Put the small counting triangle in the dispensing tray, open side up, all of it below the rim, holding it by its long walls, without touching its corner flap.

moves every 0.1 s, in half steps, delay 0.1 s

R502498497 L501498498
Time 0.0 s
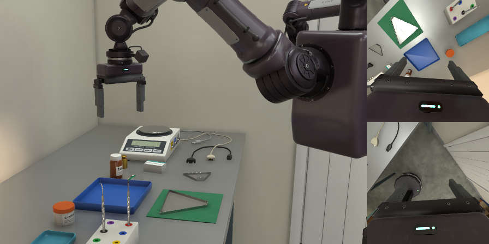C513 R608556663500600500577500564110e653477601 L459556526500600500423500436110e497473460

L501498496
L498498489502502501500
L492498477503504502500
L487500464506508502500
L485502452508510503500
L485506448509514504500
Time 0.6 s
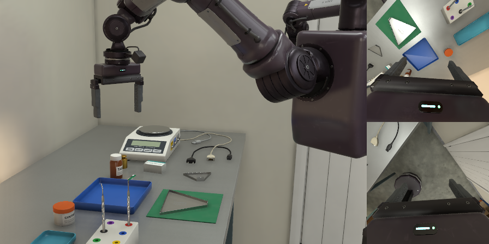C513 R608556663500600500577500564110e653477601 L457556520499600503420501440110e498475452

L489514446510518503500e498534437
L494522447510522503500e496546433
L503532453512528504500e497556432
L515540469515534503500e496568433
L526546487517540504500e493578444
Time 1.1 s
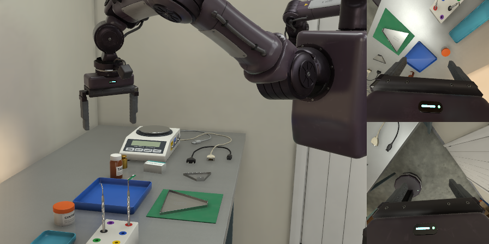C513 R608555662500600500577500564110e652477601 L455562507498599515409505459110e497489432

L537548507518544505500e492584455
L546546525518548505500e488588469
L555542544519554508500e483590486
L562534558519556511500e481588499
L566524566520556514500e479586512
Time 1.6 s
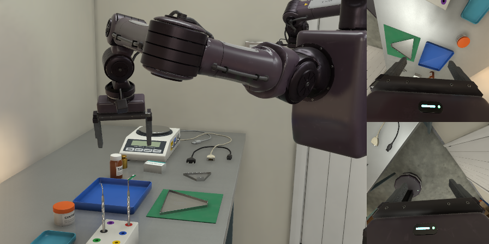C513 R608555662500600500577500564110e652477601 L467575514503594533400502505110e494514424

L568514567520554517500e479580519
L568506567519550518500e480574528
L563500564517546517500e479562537
L554492555514540515500e481550538
L544492541511532512500e485536531
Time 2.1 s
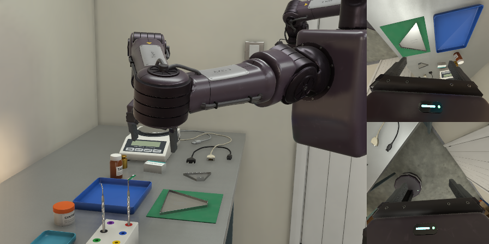C513 R608556662500600500577500564110e653477601 L484577533508589545415482550110e489531432

L532494530510524510500e490524525
L522494518505514506500e492516519
Le495510511
hold
L501500498501500498500
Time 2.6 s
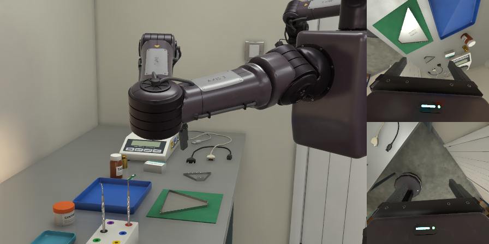C513 R608556662500600500577500564110e652477601 L490576540509587549425474561110e487534435

hold
R501500498 L501500498500500500460
L507504507499504502460
L513508524496508502460e481528551
L517514539492512501500e472516571
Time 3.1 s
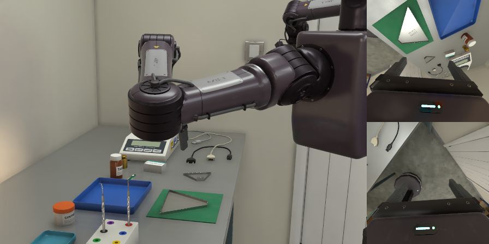C513 R608555662500600500577500564110e652477601 L491577541511587548426474563108e486537439

L521516549489516505460e469496579
L526520557488518506460e469482589
L530526568485522507460e472474610
L535532579483526507471e478470631
L538534585481526509500e491470641
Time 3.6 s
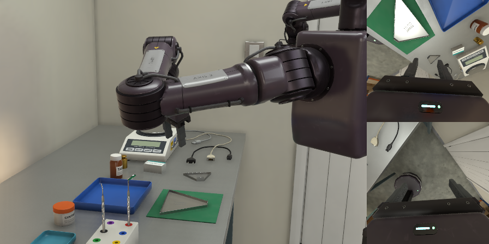C513 R608556662500600500577500564110e652477601 L497583558514593535440480578036e478532466

L538536585483526510500e505466638
L536538584483526510500e519454636
Re490502503 L534540583485526511500e535450635
L533542582485526514500e550452633
Re490500503 L534544580485524514500e570452633
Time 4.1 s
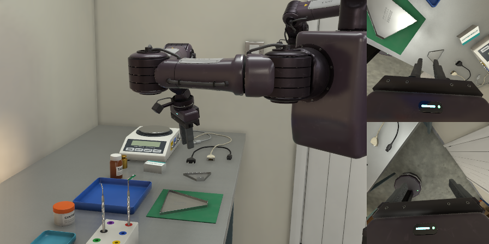C513 R608556663500600500577500564110e653476601 L507594582511598515464490593028e485520503

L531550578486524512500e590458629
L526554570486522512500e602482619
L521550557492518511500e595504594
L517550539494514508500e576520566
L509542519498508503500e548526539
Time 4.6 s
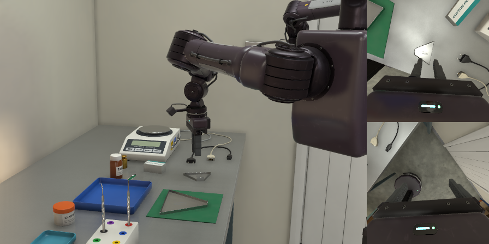C513 R609556663500600500577500564110e653477601 L514608602501600501484499599028e509515531

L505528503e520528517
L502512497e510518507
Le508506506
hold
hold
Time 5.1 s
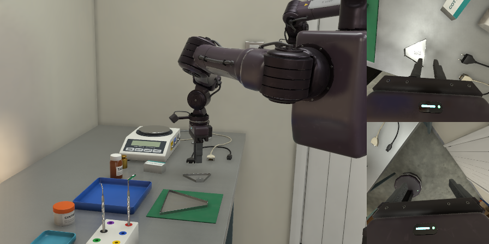C513 R608555663500600500577500564110e653477601 L514613604500600500486500599028e511518533

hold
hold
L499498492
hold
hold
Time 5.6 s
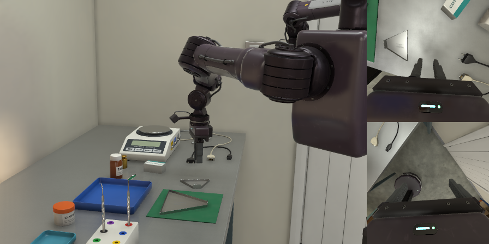C513 R608556663500600500577500564110e653477601 L514613603500600500486500599028e510518532

hold
L500498493
L498500482500502500500
L494502467500504500500
L490508449500504500500
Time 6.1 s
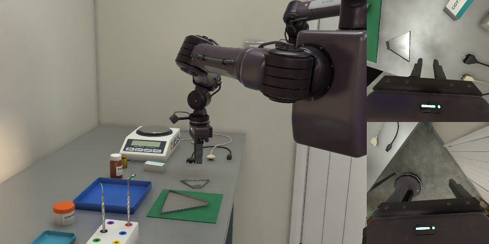C513 R608556663500600500577500564110e653477601 L514613600500600500488500599028e507517530

L489512436500506500500
L489520436500508500500
L492528443500506500500
L497532463498504499500
L499532487
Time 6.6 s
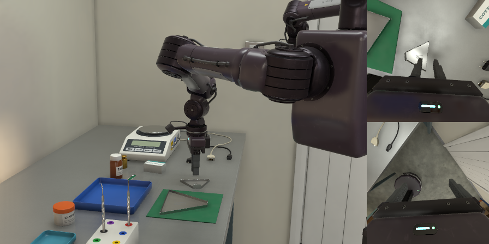C513 R608556662500600500577500564110e653477601 L511620586500600500493500600028e496518520

L500526497
L500518497
L500508497
hold
hold
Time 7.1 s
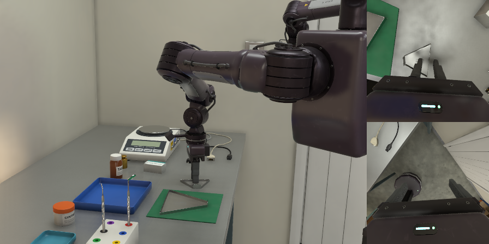C513 R608556663500600500577500564110e653477601 L511624586500600500493500600028e497521521

L501498496502500501472
hold
hold
hold
hold
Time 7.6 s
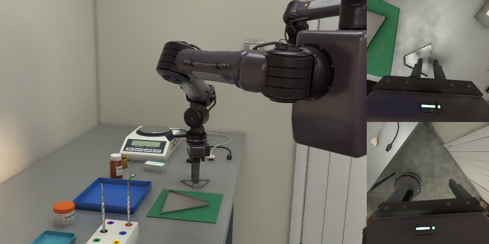C513 R608556663500600500577500564110e653477601 L511624586500600500493500600006e497521520

hold
hold
hold
L500496497
L500486497
L500472497
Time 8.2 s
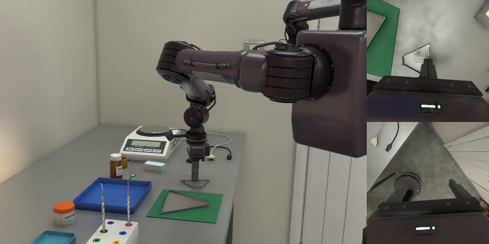C513 R608556663500600500577500564110e653477601 L511623586500600500493500600000e496520520

L500460497
L501454496
L502460497
L500474497
L500488497
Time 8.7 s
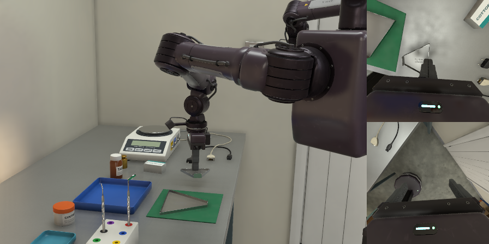C513 R608556663500600500577500564110e653477601 L511614586499600500493500600000e495515519

L500494497
hold
hold
L489492492
L474484484
L452486474e487488481
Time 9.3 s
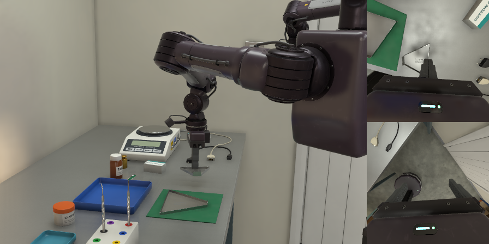C513 R608556663500600500577500564110e653477601 L510612585499600500493500600000e494514517

L435492467e481490472
L420496461e477492464
L412498455
L406498453
L406498453
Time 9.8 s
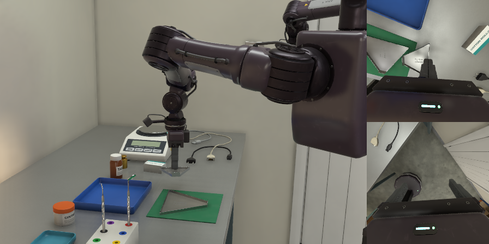C513 R608556663500600500577500564110e653477601 L489611576500600500493500600000e487511505

L406500453
L407500454
L407500454
L412504455
L428524464
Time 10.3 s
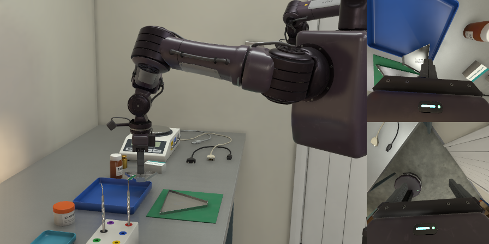C513 R608556663500600500577500564110e653477601 L463611564500600500493500600000e483512496

L449542471
L471546482
L490540493
L500530497
L502520497
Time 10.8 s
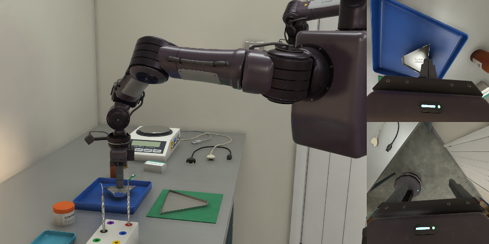C513 R608556663500600500577500564110e653477601 L453622559500600500493500600000e483519498

hold
hold
L500502497
hold
hold
L501498498
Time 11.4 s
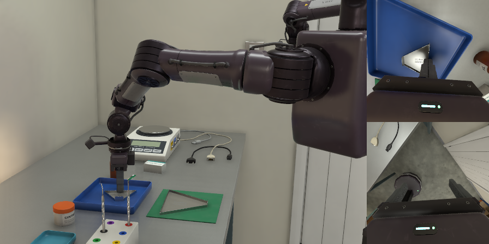C513 R608556663500600500577500564110e653477601 L453623559500600500493500600000e483520498

hold
hold
hold
L501500496500500500520
hold
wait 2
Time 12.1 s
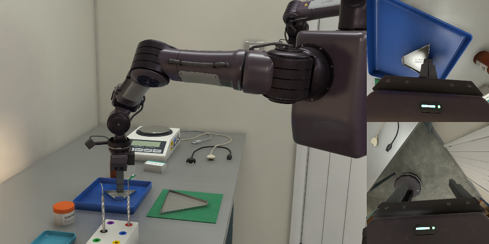C513 R608556663500600500577500564110e653477601 L453623559500600500493500600000e483520498

hold
L501498498
hold
L501488498
L501476498
